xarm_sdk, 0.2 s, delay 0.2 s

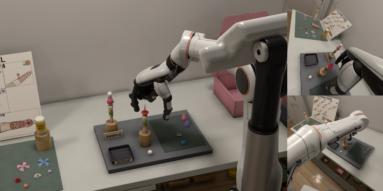R 581 -59 141, -1 0 -100, 91 42 -1, 59, tips 21 13 177, 22 123 178, 9 62 105, -14 58 94, -30 56 85. Camera -509 717 1016, 70 -48 -52, -58 -82 -3
arm.set_servo_cartesian([580.7, -59.1, 140.5, -179.6, -0.2, 114.8])
arm.set_gripper_position(365)
arm.move_thumb(21.2, 12.7, 176.5)
arm.move_index(21.5, 123.3, 178.0)
arm.move_middle(8.6, 61.9, 105.4)
arm.move_ring(-14.1, 57.6, 93.7)
arm.move_little(-30.0, 55.8, 84.8)

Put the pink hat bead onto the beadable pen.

arm.set_servo_cartesian([586.8, -89.8, 133.4, -179.6, -0.3, 116.1])
arm.set_gripper_position(220)
arm.move_thumb(21.2, 28.4, 176.5)
arm.move_index(21.5, 104.0, 178.0)
arm.move_middle(8.7, 62.0, 105.1)
arm.move_little(-30.0, 55.9, 84.4)
